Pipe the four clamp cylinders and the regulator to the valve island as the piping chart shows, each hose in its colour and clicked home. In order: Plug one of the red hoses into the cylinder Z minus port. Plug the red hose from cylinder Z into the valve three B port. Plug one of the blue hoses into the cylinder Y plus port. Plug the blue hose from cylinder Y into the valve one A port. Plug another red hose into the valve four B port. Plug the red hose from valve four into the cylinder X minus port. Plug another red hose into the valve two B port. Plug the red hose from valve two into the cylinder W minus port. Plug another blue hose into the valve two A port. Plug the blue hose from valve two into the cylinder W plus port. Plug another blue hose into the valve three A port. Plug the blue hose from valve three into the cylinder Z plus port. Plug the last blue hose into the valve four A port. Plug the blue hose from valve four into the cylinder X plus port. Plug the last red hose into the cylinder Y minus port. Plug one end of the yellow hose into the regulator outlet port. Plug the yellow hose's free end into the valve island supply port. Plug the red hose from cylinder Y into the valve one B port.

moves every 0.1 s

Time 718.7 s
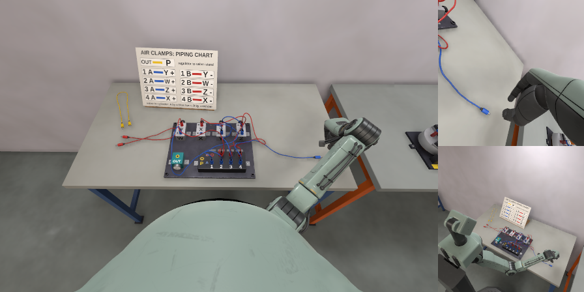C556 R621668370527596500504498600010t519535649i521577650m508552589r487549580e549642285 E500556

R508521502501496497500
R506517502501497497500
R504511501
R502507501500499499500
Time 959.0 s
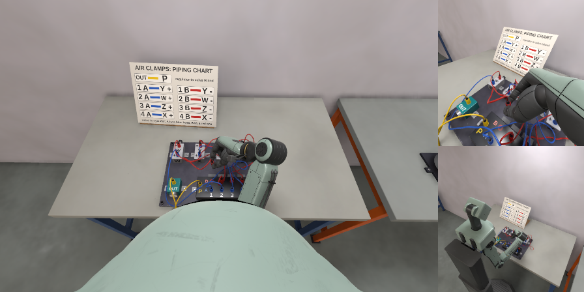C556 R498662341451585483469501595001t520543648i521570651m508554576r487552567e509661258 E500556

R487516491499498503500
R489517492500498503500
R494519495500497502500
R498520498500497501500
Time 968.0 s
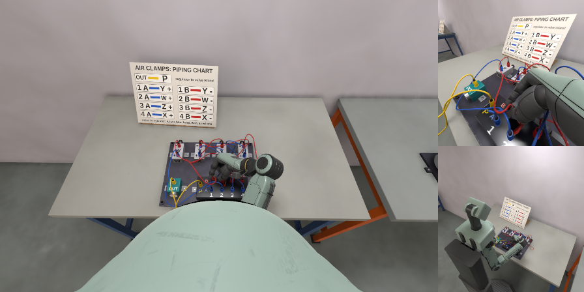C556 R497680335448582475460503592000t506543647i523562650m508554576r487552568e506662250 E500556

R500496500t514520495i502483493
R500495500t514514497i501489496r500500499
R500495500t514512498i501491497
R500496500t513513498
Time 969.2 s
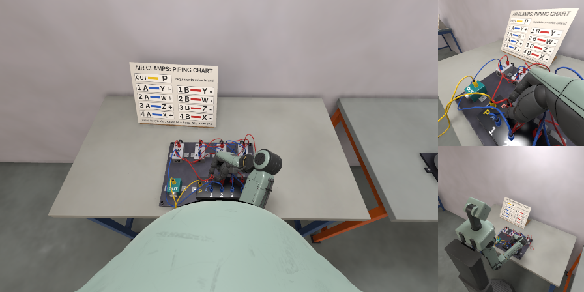C556 R497678335451582470462510592001t514540649i522566651m508554576r487552567e507662252 E500556

R499503500495501498500
R499503500496501498500
R499502500497501498500
R499501500498501499500
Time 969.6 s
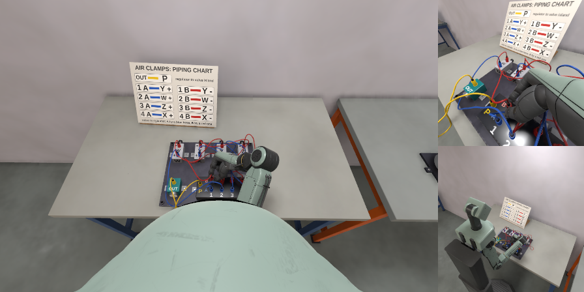C556 R496680335452581466464517592001t514540649i522566651m508554576r487552567e507662254 E500556

hold
hold
R499500501
R498499501
hold
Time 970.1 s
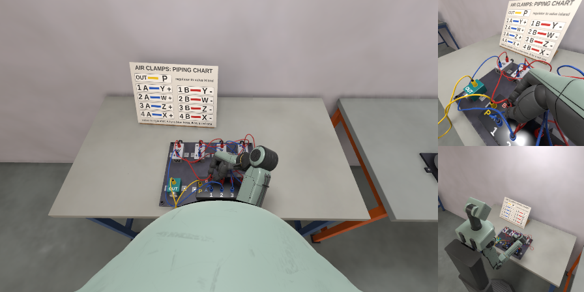C556 R496679335452581466464517592001t514540649i522566651m508554576r487552567e507662254 E500556

R499500500
R500501500
R500502500
hold
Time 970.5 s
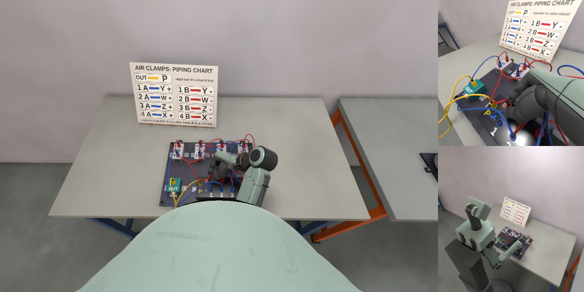C556 R496680335452581466464517592001t514540649i522566651m508554576r487552567e507662254 E500556

R500502500
hold
R500502500t506516496i502486496r500500501
Rt506518495i503484494
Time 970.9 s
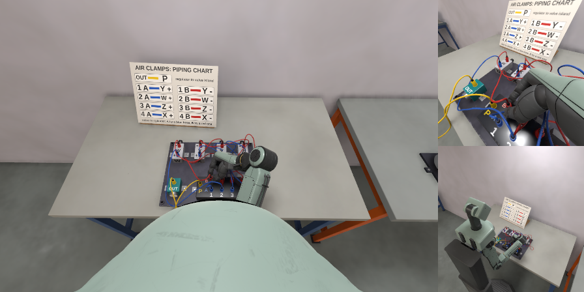C556 R496680335452581466464517592001t515540649i522566651m508554576r487552567e507662254 E500556

Rt506520494i503482493
Rt505523493i503480492
Rt505521494i502482493
Rt505518495i502484495
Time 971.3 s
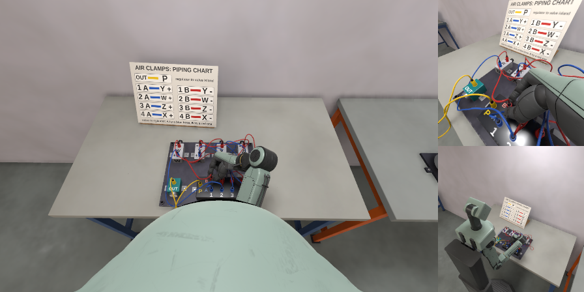C556 R496680335452581466464517592001t515540649i522566651m508554576r487552568e507662254 E500556

Rt506520494i503482494
Rt506523493i504479492
R501501499t506525492i504476491
Rt506526491i504476490
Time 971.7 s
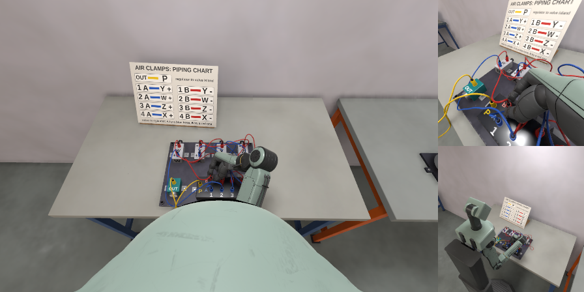C556 R496681335452581466464517592000t515541649i526564651m508554576r487552568e507662254 E500556

R501500500t505520494i500483493
R501500500t506522493i499481492
Rt508524493i504479492
Rt508526492i504476491
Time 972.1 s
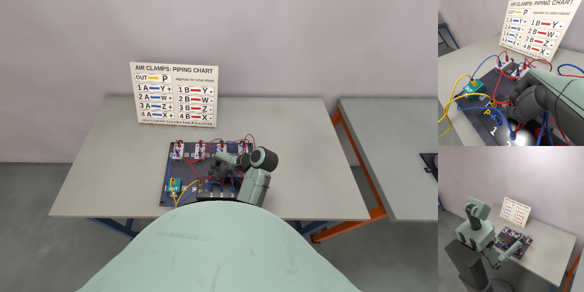C556 R496680335452581466464517592000t514541649i524566651m508554576r487552568e508662254 E500556

hold
Rt506522493i500479492
Rt507520494i499481493
Rt507518495i500483494
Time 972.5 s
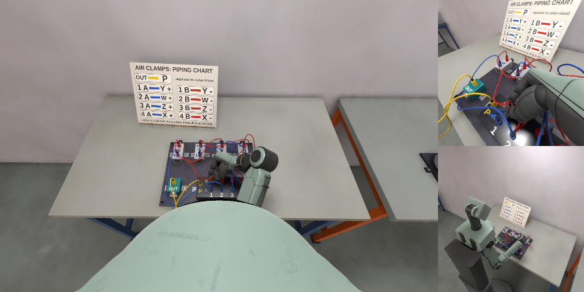C556 R496680335452581466464517592000t513541649i523565651m508554576r487552568e508662254 E500556

Rt508521494i503481493
Rt507525493i502479492
Rt508527492i503477491
Rt508528491i504476490
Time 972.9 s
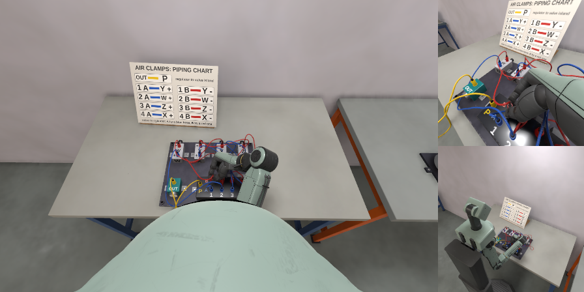C556 R496680335452581466464517592000t513540650i522564651m508554576r487552568e507662254 E500556

hold
R500501500
Rt508527491
R498500501i501478491
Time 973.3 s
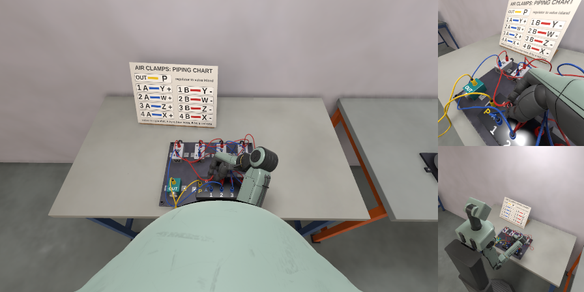C556 R496680335452581466464517592000t513541650i525564651m508554576r487552568e507662254 E500556

Rt508528491i501477490
Ri501477490
hold
R499501501
